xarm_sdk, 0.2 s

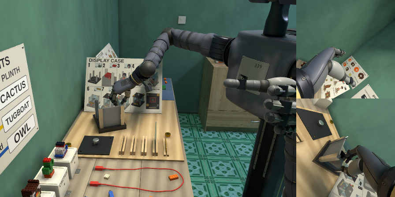R 490 -406 125, 4 -40 -92, 100 -6 7, 15, tips 15 32 124, 24 62 125, 6 62 125, -10 41 63, -22 40 57. L 516 364 481, 95 -28 14, -25 -95 -22, 96, tips 15 12 123, 21 -106 124, 4 -106 125, -13 -107 122, -28 -104 102. Base. Camera 792 610 608, -37 -84 -40, -92 40 3
right.set_servo_cartesian([490.3, -406.1, 124.6, 175.3, 23.2, 84.6])
right.set_gripper_position(130)
right.move_thumb(14.8, 32.1, 124.0)
right.move_index(23.8, 62.1, 125.3)
right.move_middle(6.0, 61.7, 125.3)
right.move_ring(-9.9, 41.0, 62.5)
right.move_little(-21.9, 40.1, 56.6)
left.set_servo_cartesian([516.3, 363.6, 481.2, -56.2, -75.0, -139.3])
left.set_gripper_position(850)
left.move_thumb(15.0, 12.0, 123.1)
left.move_index(21.1, -105.6, 124.2)
left.move_middle(4.0, -106.2, 125.3)
left.move_ring(-12.6, -106.9, 121.5)
left.move_little(-28.2, -104.4, 102.2)
base.move(0.0, 0.0, 0.0)

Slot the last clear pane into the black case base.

right.set_servo_cartesian([490.2, -406.1, 124.5, 175.3, 23.2, 84.6])
right.set_gripper_position(133)
right.move_thumb(15.0, 32.0, 123.9)
right.move_index(23.5, 62.6, 125.8)
right.move_middle(5.9, 62.1, 125.2)
right.move_ring(-9.8, 40.7, 65.8)
right.move_little(-21.5, 39.6, 58.3)
left.set_servo_cartesian([516.3, 363.7, 481.1, -56.2, -75.0, -139.3])
